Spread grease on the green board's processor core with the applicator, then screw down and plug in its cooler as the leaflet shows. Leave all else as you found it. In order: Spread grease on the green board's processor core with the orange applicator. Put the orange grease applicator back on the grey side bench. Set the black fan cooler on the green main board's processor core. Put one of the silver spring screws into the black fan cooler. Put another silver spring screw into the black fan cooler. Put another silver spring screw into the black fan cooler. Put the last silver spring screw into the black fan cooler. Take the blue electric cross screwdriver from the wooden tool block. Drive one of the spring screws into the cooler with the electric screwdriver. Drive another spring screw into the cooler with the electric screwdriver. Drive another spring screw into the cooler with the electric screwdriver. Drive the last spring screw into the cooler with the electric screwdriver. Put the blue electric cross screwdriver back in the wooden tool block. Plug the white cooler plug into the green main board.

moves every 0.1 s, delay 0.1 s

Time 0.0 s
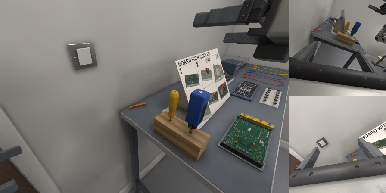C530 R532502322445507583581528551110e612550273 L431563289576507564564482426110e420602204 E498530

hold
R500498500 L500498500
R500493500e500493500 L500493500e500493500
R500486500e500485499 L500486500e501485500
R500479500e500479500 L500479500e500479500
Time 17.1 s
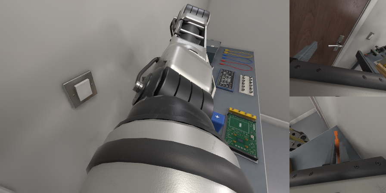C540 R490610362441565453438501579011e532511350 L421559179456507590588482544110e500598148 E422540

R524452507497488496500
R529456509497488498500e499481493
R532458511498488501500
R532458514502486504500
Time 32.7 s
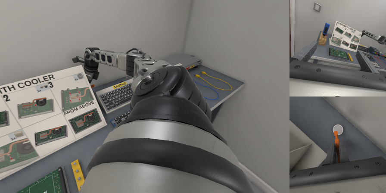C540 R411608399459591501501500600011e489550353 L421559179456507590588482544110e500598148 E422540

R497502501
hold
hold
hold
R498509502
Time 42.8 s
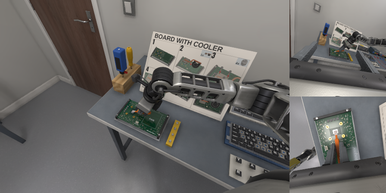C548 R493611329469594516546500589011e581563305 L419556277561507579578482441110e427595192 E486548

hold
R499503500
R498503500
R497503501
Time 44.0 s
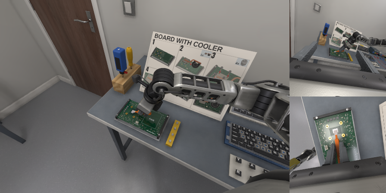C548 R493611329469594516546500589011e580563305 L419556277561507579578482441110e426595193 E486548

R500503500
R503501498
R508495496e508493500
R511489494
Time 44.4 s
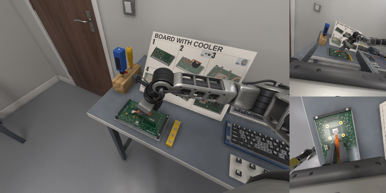C548 R495610328470594516546500589011e582562304 L419556277561507579578482441110e427595192 E486548

R507490496
hold
R500499500
hold
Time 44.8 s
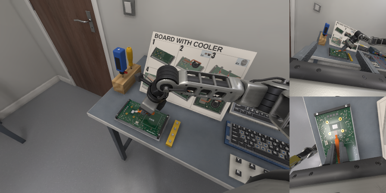C548 R496608327470594515546500589011e583561304 L419556277561507579578482441110e426595192 E486548

R500498500
R503489498
R508478495500498501500
R519470487498494503500
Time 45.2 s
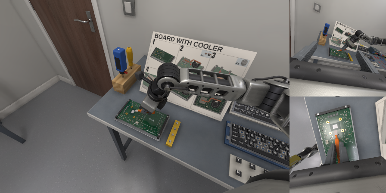C548 R498603326469594515545500589011e585559304 L419556277561507579578482441110e427595192 E486548

R529468480497490505500
R537467479496487506500
R540468481495485506500
R541467486495485506500
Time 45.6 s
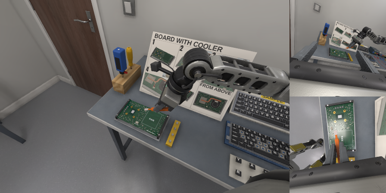C548 R512589318460592504528508596011e602549295 L419556277561507579578482441110e426595192 E486548

R542467490495486505500
R543466493496487505500
R544467494497487505500
R545469495499489504500
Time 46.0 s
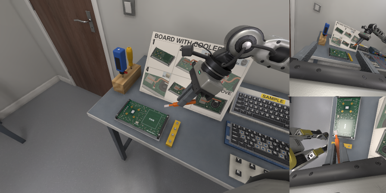C548 R531575315454588491508514599011e616536281 L419556277561507579578482441110e427595192 E486548

R545470495500490504500
R546472494502491504500
R547474494504493504500
R549477497506494503500e509475456
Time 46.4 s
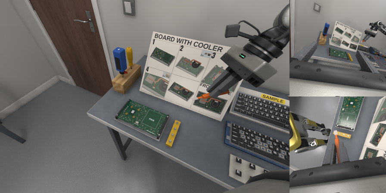C548 R550563312450586488495511599011e623523263 L419556277561507579578482441110e426595192 E486548

R550479499508495503500
R550480498510496503500
R550481494511497502500
R548480488513497502500
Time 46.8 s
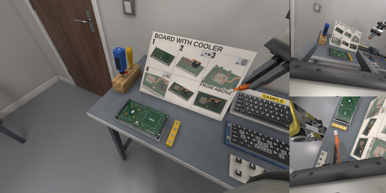C548 R572554311447585497490497599011e624514245 L419556277561507579578482441110e426595192 E486548

R546478483515497502500
R542476477516497501500
R537473474516496500500
R531470470515494499500
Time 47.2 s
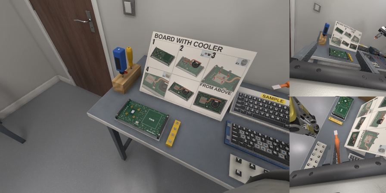C548 R590543302445582514486474595011e620512224 L419556277561507579578482441110e426595192 E486548

R527468468515493499500
R521466469514492498500
R516465471512492498500
R511472477509493498500
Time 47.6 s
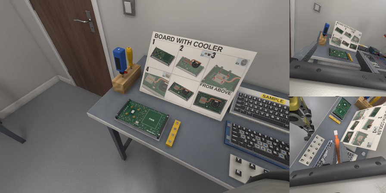C548 R599529289445579525475455586011e616517211 L419556277561507579578482441110e426595193 E486548

R507481484506495499500
R503491493503497499500
R501497498
hold
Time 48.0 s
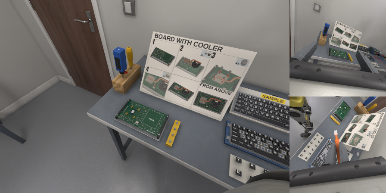C548 R601524284445579527470451582011e615518210 L419556277561507579578482441110e426595192 E486548

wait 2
B501500504
B503500510
B505500518
B508500526
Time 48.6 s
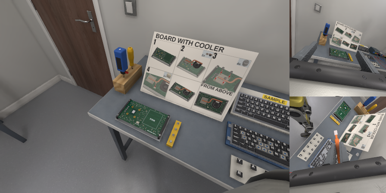C548 R601524284445579527470451582011e615518211 L419556277561507579578482441110e427595192 E486548

R499500501 B510500533
L499500500 B512501540
B513501546
B515501553
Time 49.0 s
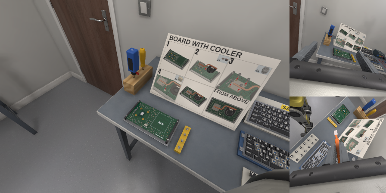C548 R601524285444579527470451582011e615517213 L419556277561507579579482441110e427595192 E486548

R500500501 B517501558
B518501564
B519501569
R499500500 L500500499 B521501573
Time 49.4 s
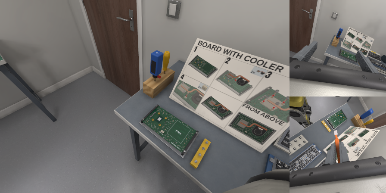C548 R601524285444579527470451582011e615517214 L419556277561507579579482441110e427595191 E486548

B522501576
B523502580
B524502583
B524502584
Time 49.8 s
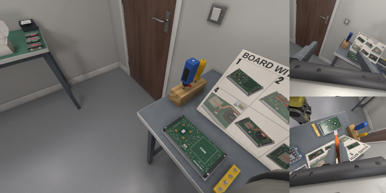C548 R601524285444579527470451582011e615517215 L419556276561507579579482441110e427595191 E486548

B524502585
B524502586
B525502586
B525502584
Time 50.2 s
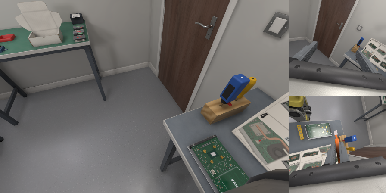C548 R601524285444579527470451582011e615517215 L419556276561507579579482441110e427595191 E486548

B524502583
B523502581
B522501578
B521501574
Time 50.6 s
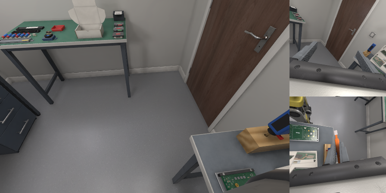C548 R601524285445579527470451582011e615517214 L419556277561507579579482441110e427595191 E486548

B520501570
B519501565
B517501560
B516501555
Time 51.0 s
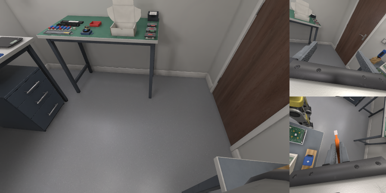C548 R601524285445579527470451582011e615517213 L419556277561507579578482441110e427595191 E486548

L500500500 B514501549
R500500499 B512501542
B510500535
B508500528
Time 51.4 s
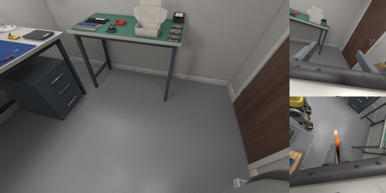C548 R601524285445579527470451582011e615517212 L419556277561507579578482441110e427595192 E486548

R501500499 L501500500 B506500521
B504500513
L500500501
B501500499
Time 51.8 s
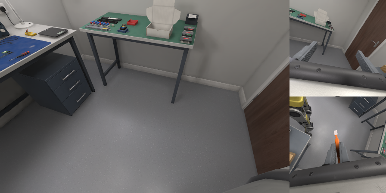C548 R601524285445579527470451582011e615518210 L419556277561507579578482441110e427595192 E486548

B504500494
B508500489
R500500501 B511500483
B514500478
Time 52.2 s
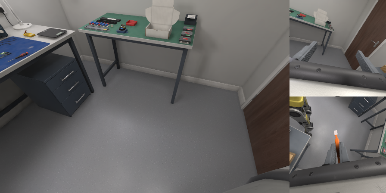C548 R601524285445579527470451582011e615518210 L419556277561507579578482441110e426595194 E486548

L501500500 B517500473
R500500500 B520499468
B524499464
B527499459
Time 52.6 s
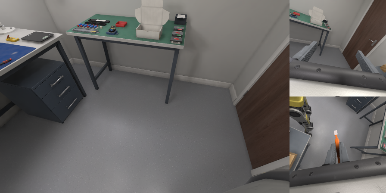C548 R601524284445579527470451582011e614518210 L419556277561507579578482441110e426595195 E486548

B529499454
R500500500 B532499450
B535498446
B537498442
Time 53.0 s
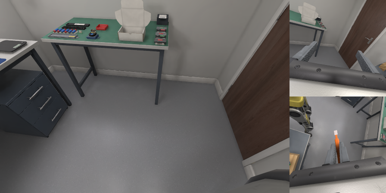C548 R601524284445579527470451582011e614518209 L419556277561507579578482441110e425595196 E486548

B539498438
B542498435
B544497432
B546497428
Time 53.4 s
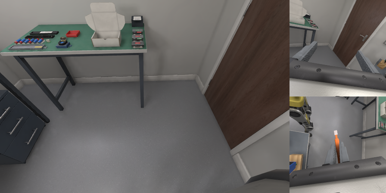C548 R601524284445579527470451582011e614518209 L419556277561507579578482441110e425595197 E486548

R501501500 B548496425
R501500499 B550496422
B551496420
L501500501 B552496418
